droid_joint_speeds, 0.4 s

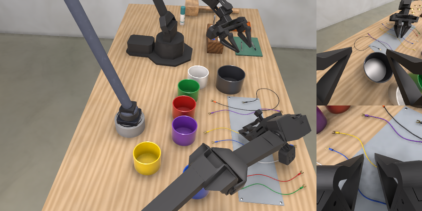R joints 44 64 33 43 90 82, 377 32 22, -54 43 -73, 64 77 -1, 21. L joints 11 -27 147 71 28 96, 352 318 158, 59 -58 -57, -67 -74 6, 66. Camera 212 -594 706, -14 70 -70, 98 19 0

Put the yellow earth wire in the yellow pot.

[-0.02, 0.00, 0.10, 0.04, -0.08, -0.10, 0.68, 0.00, 0.00, 0.00, 0.00, 0.00, 0.00, 0.00]
